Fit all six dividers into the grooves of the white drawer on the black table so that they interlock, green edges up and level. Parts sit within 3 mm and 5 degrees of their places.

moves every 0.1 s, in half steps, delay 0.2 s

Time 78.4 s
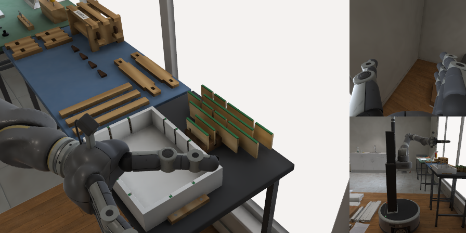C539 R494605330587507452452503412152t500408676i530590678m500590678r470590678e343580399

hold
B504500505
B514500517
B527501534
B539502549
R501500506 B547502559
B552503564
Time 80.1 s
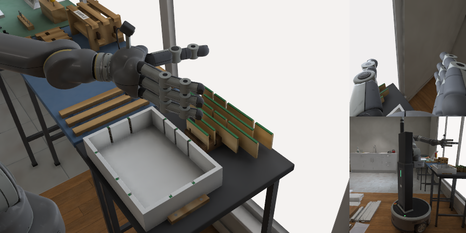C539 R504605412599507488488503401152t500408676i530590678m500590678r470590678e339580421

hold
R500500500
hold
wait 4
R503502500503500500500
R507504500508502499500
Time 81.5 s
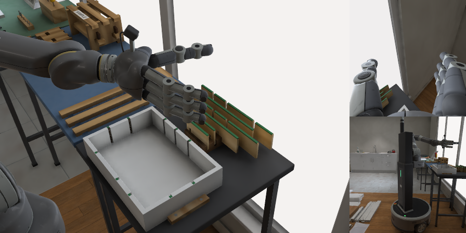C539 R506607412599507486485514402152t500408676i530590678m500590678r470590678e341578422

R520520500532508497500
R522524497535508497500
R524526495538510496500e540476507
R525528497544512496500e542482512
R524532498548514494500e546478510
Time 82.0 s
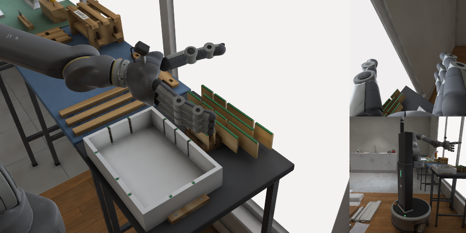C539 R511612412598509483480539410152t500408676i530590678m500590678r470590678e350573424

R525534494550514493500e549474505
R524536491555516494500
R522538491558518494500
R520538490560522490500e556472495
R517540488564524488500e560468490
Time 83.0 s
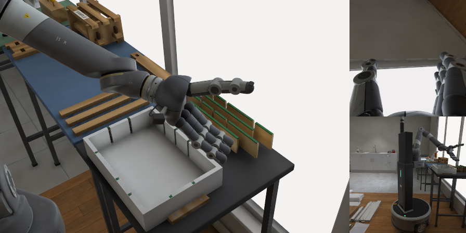C539 R523633407589524461479597513152t500408676i530590678m500590678r470590678e380560425

R492534491575542481500e555468461
R486530495575546481500e553470457
R484526498573550480500e549472452
R480522500573554480500e547474448
R475516503572556482500e540474445
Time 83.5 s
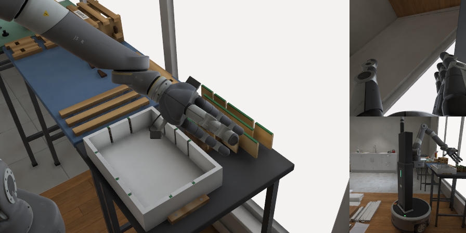C539 R520643405577541450515564576152t500408676i530590678m500590678r470590678e395551416

R470510510570558481500e534476443
R466502515567560481500e528478441
R463496522566562482500e522478439
R458494541565556487500e516480439
R454494573561538496500e508484443
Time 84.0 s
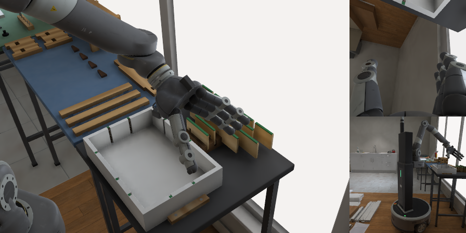C539 R513647407560561447562506578152t500408676i530590678m500590678r470590678e405545401

R453498608555512504500e499488452
R453504628551494506500e495490461
R452504616551498506500e495492464
R458500578551518506500e495492461
R470496540549536505500e495492461
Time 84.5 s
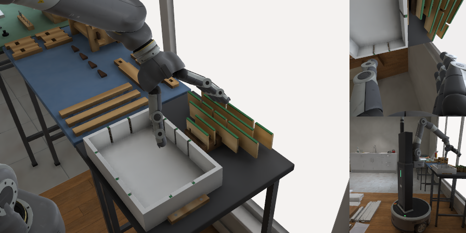C539 R498647434548585477581467548152t500408676i530590678m500590678r470590678e407541387

R477494517545544507500e493494462
R480490510541546509500
R482488507537546508500
R484488508534544508500
R486486509532542507500
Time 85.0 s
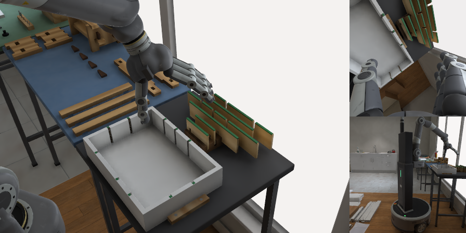C539 R490645443539592499592461498152t500408676i530590678m500590678r470590678e405539377

R487484508530540507500
R488482509528538506500
R488484509525536507500e484498485
R490486507524532508500
R490484507526536509500
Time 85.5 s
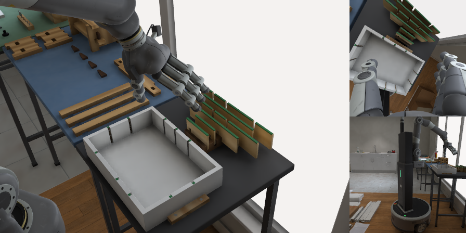C539 R486640446535593511584474453152t500408676i530590678m500590678r470590678e402538370

R491484506521530506500
R492486507516524505500
R494488505515522507500
R495488504514518505500e485500496
R495490504510516503500
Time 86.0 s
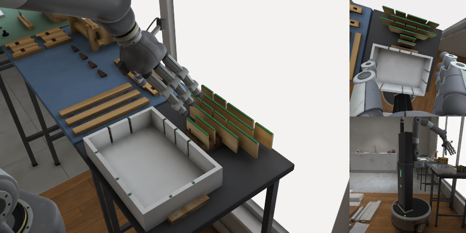C539 R484637448533592519568490428152t500408676i530590678m500590678r470590678e398538366

R498494503509514502500
R498496503508510503500
R499496502506506502500
hold
R500500500500502500500
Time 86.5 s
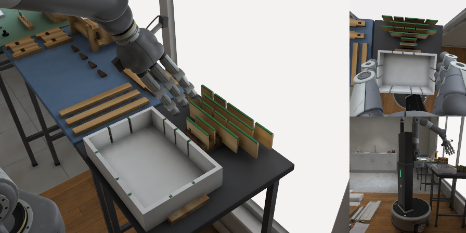C539 R483634448533591523558500419152t500408676i530590678m500590678r470590678e396538365

hold
hold
hold
R509510517496488499500t500507500i500493500m500493500r500493500
R519522535492476497500t500512500i500488500m500488500r500488500
R528530546490468497500t500511500i500489500m500489500r500489500
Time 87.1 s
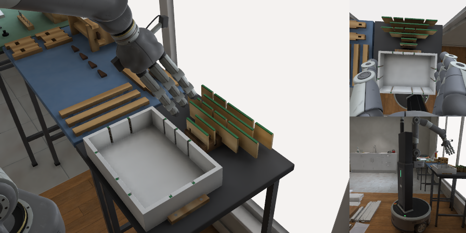C539 R483634449534591523557500418152t500408676i530590678m500590678r470590678e395538365

R530532550490464497500t500509499i500490499m500490499r500490499
R530532553491464496500t500507499i500489499m500489499r500489499
R530534553491464496500t500507500i500489500m500489500r500489500
R530532553491462496500t500507500i500488500m500488500r500488500
R530530553491464496500t500507500i500487500m500487500r500487500
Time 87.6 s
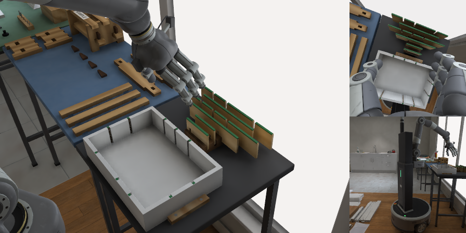C539 R490642461529593524579491439127t500422676i530573678m500573678r470573678e408539378

R528530552490464497500t500508499i500488500m500488500r500488500
R528528552490464497500t500508499i500488500m500488500r500488500
R530526550490466497500t500509499i500488500m500488500r500488500
R528524549490466497500t500510500i500488500m500488500r500488500e554530538
R528522549488466499500t500511500i500488500m500488500r500488500
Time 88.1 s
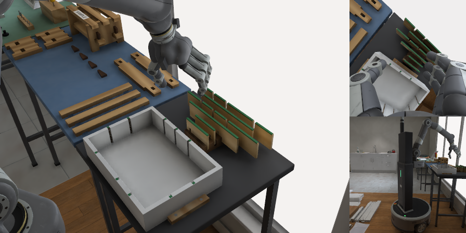C539 R498651476523594523594484471098t500433676i530555678m500555678r470555678e422545392

R529520547488466499500t500512500i500488500m500488500r500488500
R525518549488466499500t500511500i500488500m500488500r500488500
R526516548487468500500t500512500i500488500m500488500r500488500
R526516548486468502500t500512500i500488500m500488500r500488500
R526518548486468502500t500512500i500495500m500495500r500495500
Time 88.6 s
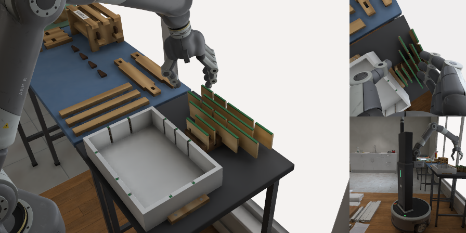C539 R505657489517597518598481506066t500447676i530537678m500537678r470537678e436555404

R525516547489468502500t500512500i500495500m500495500r500495500
R525514547489468502500t500512500
R526518545488468503500t500512500i500498500m500498500r500498500
R524524544489470504500t500503499i500497499m500497499r500497499
R517534533493478502500t500511496i500493498m500493498r500493498
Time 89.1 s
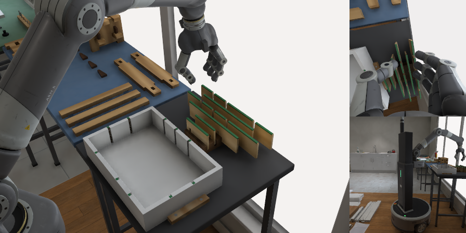C539 R512661502511599510591487538039t500464676i530526678m500526678r470526678e448571418

R511538521496486502500t500502500i500499500m500499500r500499500
R507536510497492500500t500511498i500496499m500496499r500496499
R504534505500496500500t500499502i500504501m500504501r500504501
R500518500t500499502
R500504500t500497502
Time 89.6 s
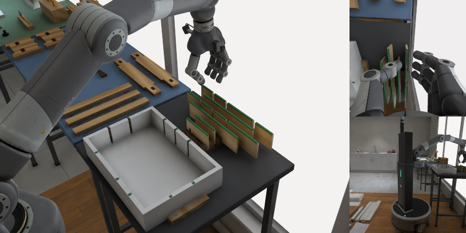C539 R516670510506600504583493556024t500474674i530522677m500522677r470522677e454587428

R500498500
hold
hold
R498516499t500505500i500496500m500496500r500496500
R498534499
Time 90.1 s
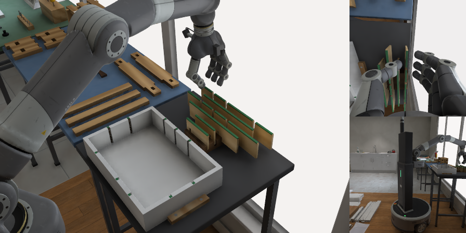C539 R516673510506600505582492556028t500473676i530525678m500525678r470525678e455588428

R500538500t500506500i500496500m500495500r500495500
R501532498t500506500i500496500m500496500r500496500
R503522492500498500500t500506500i500496500m500496500r500496500
R508514486t500506500i500496500m500496500r500496500
R513506482t500506500i500496500m500496500r500496500
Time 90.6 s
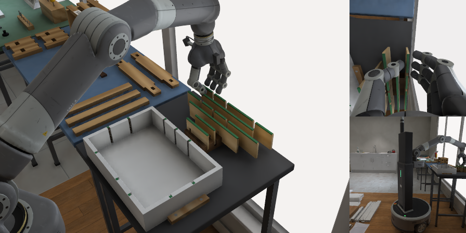C539 R516681510506600504582493556016t500480676i530520678m500519678r470519678e455590429

R512502481t500506500i500496500m500496500r500496500
R507500488t500506500i500495500m500495500r500495500
Rt500506500i500495500m500495500r500495500
Rt500500499i500499500m500499500r500495500
Rt500512495i500495498m500495498r500495498
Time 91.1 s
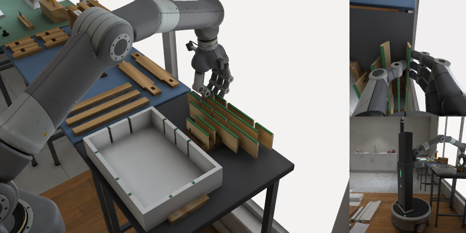C539 R519682506506600505582493557003t500487677i530514678m500514678r470514678e457589427

Rt500523487i500489495m500489495r500490495
Rt500532481i500484493m500484493r500485493
R500498500t500530482r500485493
R500488500500500497500i500484493m500484493r500484493
R500474500
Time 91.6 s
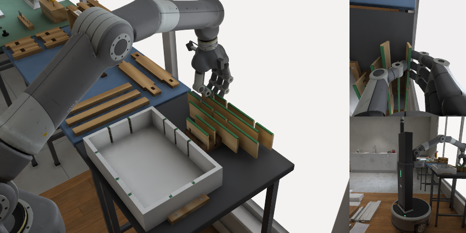C539 R519682506506600504582493557000t500489675i530513678m500512678r470512678e457589427

R500460500500500497500
R500448500
R500438500
R500434500
R498446499
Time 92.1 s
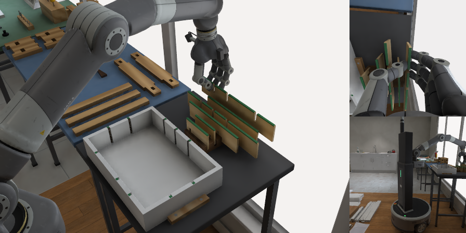C539 R519672506508600505582491557000t500489675i530512677m500512678r470512678e455585426

R500462500
R500480500
hold
hold
R500476500500502500500
